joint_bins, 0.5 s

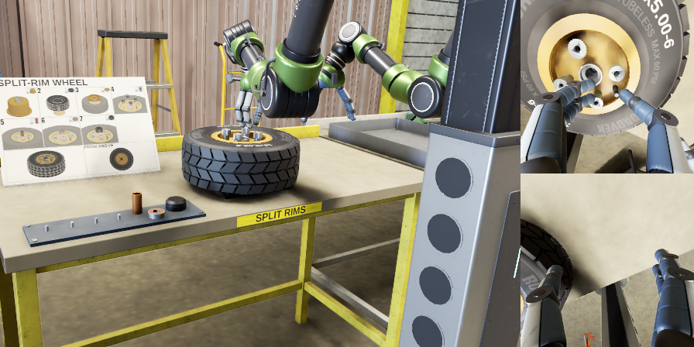R joints 3 13 104 34 -101 117, 555 -198 187, 1 -8 -100, -34 -94 7, 126, tips 0 -75 146, 12 74 147, -12 74 147. L joints -13 20 92 30 -85 134, 596 45 178, 0 0 -100, 45 -89 0, 33, tips 0 26 146, 12 -25 146, -12 -25 146. Torso joints 768. Base. Camera -568 777 436, 80 -53 -29, -54 -84 5

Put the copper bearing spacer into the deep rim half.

128 128 128 128 128 128 255 128 128 128 128 128 128 128 128 128 117 109 154 85 147 199 70 128 129 128 128 128 128 128 128 128 128 128 128 128
